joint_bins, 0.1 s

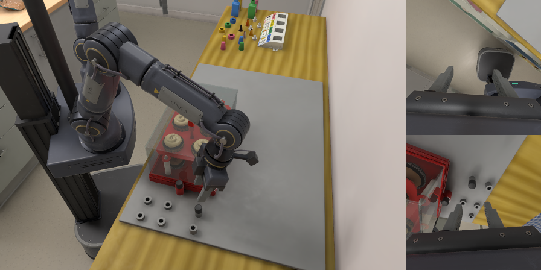R joints 16 21 -31 78 -15 84 -36, 329 -532 144, -30 2 -95, -7 -100 0, 42. L joints -28 2 -32 90 -19 87 -4, 382 333 263, 0 0 -100, 0 -100 0, 75. Torso joints 510. Base. Camera 227 -950 800, 17 67 -72, 97 -25 0

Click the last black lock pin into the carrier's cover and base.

131 136 127 124 131 132 135 98 128 128 128 128 128 128 128 174 128 128 128 128
